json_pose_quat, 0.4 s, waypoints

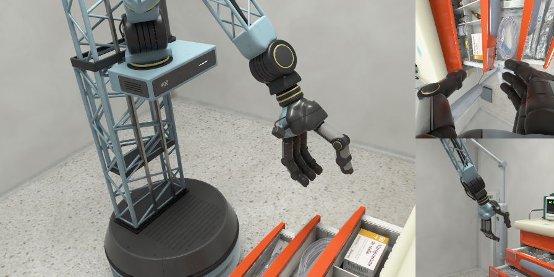R 776 -153 919, 53 -6 -84, -84 8 -54, 79, tips 0 -52 176, 30 50 178, 0 50 178, -30 50 178. Camera 1072 -888 1479, -57 64 -51, 78 61 -10
{"arm": {"position": [0.776, -0.153, 0.919], "rotation": [0.186, -0.643, 0.713, -0.209], "gripper": 0.079, "thumb": [0.000, -0.052, 0.176], "index": [0.030, 0.050, 0.178], "middle": [0.000, 0.050, 0.178], "ring": [-0.030, 0.050, 0.178]}}

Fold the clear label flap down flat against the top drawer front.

{"arm": {"position": [0.771, -0.153, 0.919], "rotation": [0.185, -0.644, 0.713, -0.207], "gripper": 0.080, "thumb": [0.000, -0.053, 0.176]}}
